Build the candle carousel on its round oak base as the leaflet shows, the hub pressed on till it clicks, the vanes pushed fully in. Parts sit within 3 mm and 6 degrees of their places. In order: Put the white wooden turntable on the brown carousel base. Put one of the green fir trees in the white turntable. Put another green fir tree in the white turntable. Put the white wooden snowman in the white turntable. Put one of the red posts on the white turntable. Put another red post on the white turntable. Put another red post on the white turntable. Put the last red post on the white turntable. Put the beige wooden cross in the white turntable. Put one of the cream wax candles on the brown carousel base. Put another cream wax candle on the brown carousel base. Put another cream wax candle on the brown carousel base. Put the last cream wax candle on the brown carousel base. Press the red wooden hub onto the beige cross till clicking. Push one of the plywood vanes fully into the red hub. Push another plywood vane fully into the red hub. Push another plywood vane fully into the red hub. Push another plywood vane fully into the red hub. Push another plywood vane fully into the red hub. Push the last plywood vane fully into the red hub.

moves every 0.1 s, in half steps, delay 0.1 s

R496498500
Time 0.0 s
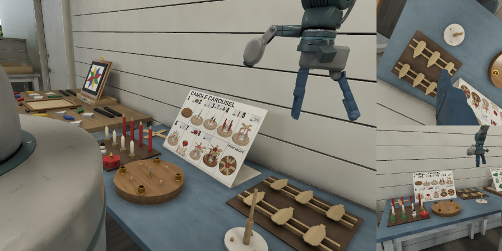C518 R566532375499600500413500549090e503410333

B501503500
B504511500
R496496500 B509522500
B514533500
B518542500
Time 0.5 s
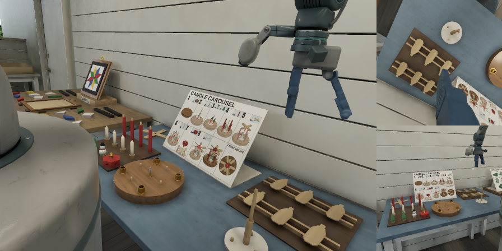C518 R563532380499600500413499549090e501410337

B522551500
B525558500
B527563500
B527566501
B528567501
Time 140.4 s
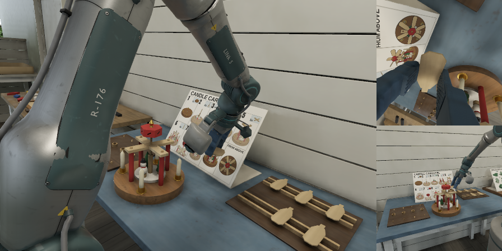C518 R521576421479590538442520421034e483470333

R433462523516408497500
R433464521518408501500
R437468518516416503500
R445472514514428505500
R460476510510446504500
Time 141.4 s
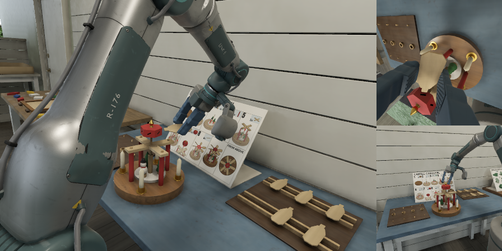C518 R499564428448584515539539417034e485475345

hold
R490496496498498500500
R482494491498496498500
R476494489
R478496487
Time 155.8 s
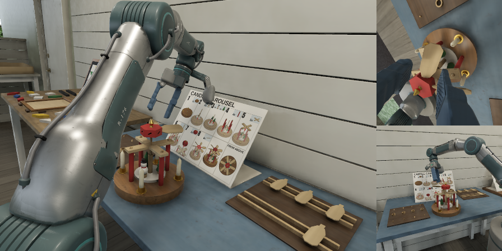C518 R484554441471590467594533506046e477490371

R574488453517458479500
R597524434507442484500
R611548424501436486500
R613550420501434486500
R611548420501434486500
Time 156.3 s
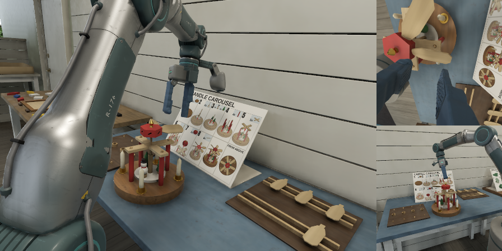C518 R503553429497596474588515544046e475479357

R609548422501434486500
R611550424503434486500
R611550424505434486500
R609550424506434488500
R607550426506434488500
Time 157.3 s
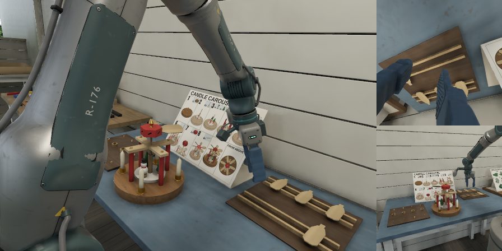C518 R557580392533594504497497600046e482469330

R580536443508452494500
R568532453508458496500
R562528456506462496500
R560528456506462496500
R556526458506462498500
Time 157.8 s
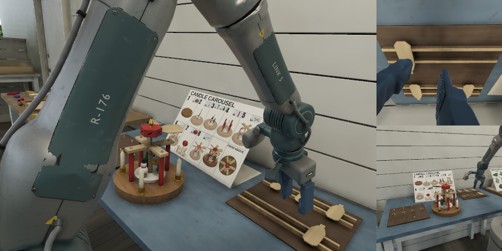C518 R576589379529592525456490589046e493471325

R545524466506468498500
R535516475504476498500
R517508487502486498500
hold
hold
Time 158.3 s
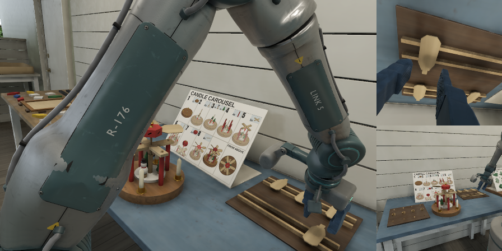C518 R587595372523590536436486575046e504475322

hold
R498498498
R498510498
R498530496
R498544496498502500500
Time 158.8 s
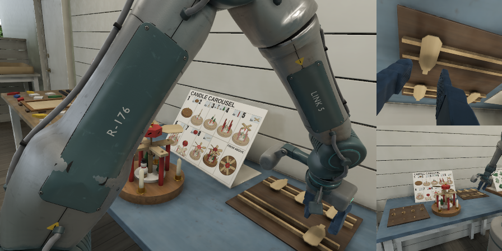C518 R587595372523590536435486575046e505475322

R500540496
R500530498
R500524494
R500518494500500500482
hold
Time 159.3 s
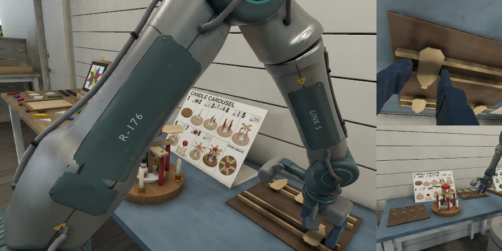C518 R587605371523591535436487576046e510479324

hold
hold
R498482500
R498454500500500500492
R478430507498488498500
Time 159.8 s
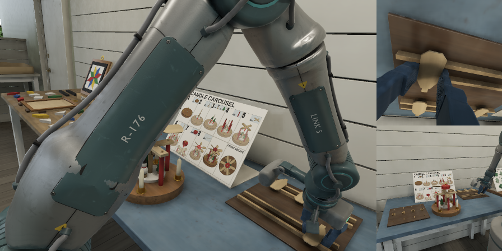C518 R588604371523591535436487576035e509478323

R439428520494468494500
R405440532490448490500
R386450540489436486500
R380456543489432486500
R376460543491430484500
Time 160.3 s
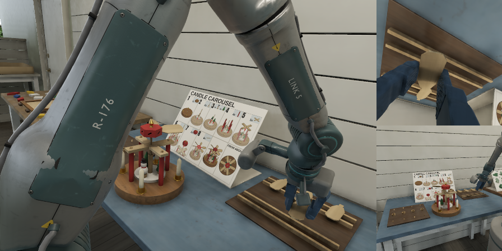C518 R569590377518591536412498548034e490469321

R376460543495430484500
R376458543497430484500
R376458543501430484500
R376458545503430482500
R376458545505430482500
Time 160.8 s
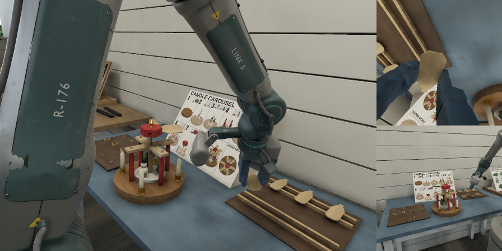C518 R542581387510591540401513497034e475465316

R376458545507430482500
R376458543509428484500
R374458543513430486500
R384460542512434490500
R397464536512442492500
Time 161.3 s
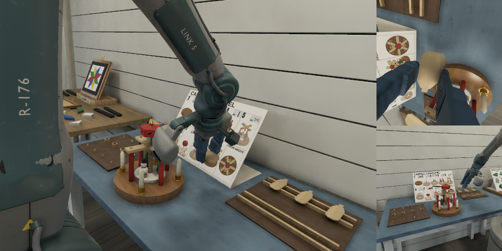C518 R512571399498588548423530443034e462462308

R421472529510454494500
R441478520510468496500
R466486511506480500500
R484492505
hold
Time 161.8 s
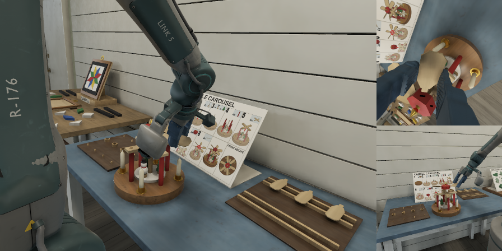C518 R494565405485584552449538423034e459462304

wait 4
R498498498
hold
hold
hold
R494498508500494498500
R487496516498490498500
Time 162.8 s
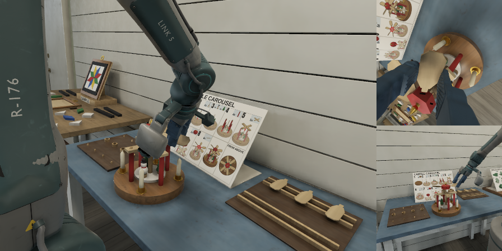C518 R493565405484584552450538422034e459462304

R481496517
R480496511500496500500
R480496509
R482496507
R488498506
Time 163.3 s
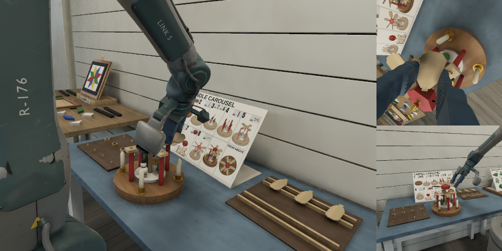C518 R490565409483585550454538420034e460462306

R492500502
hold
hold
R500500498
hold
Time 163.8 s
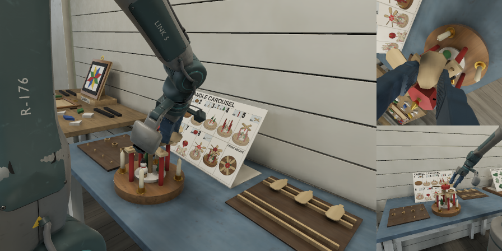C518 R488565410482585550454538420034e460462306

hold
hold
R500498498498498498500
R502498498498496496500
R502498500498494496500
R502498500498494496515
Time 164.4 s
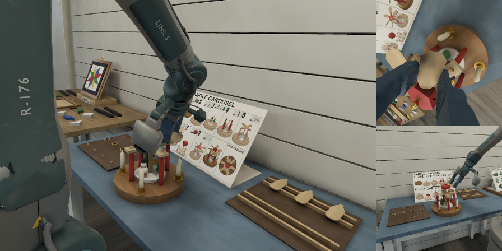C518 R488565410482585550455538419034e460462307

R502498500498496498514
R500498498
hold
R500494494
R503478482
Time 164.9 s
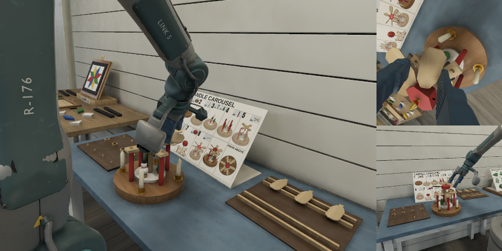C518 R489565410482586548458538417049e460462307

R511462468500502500497
R538460451498508500500
R572472449496520502500
R605498472492540508500
R626520499488560512500
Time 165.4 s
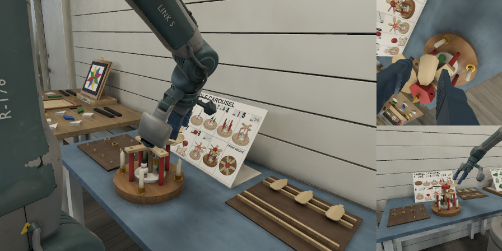C518 R498558401486586548450536421046e457462302

R635536517485570513500
R637538517485572513500
R635536517489572514500
R635534517491574514500
R633534517495574516500
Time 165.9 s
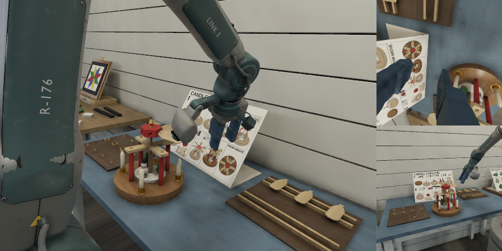C518 R528565404499590543413521455046e470464316

R635536517497574518500
R635536517499572516500
R633536517501572516500
R633534519505574516500
R633534519509574514500
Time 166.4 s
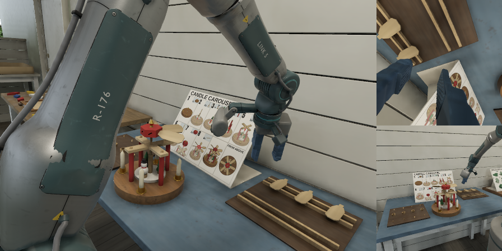C518 R562574408510592537401505514046e490471330

R633534519512572512500
R629538517512570512500
R609548516512560510500
R586560513510548506500
R548560510506528500500
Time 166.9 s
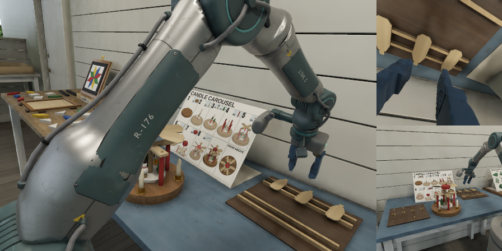C518 R594584412518592535427489567046e511485340

R520550505504512498500
R502530500
hold
R498500500
hold
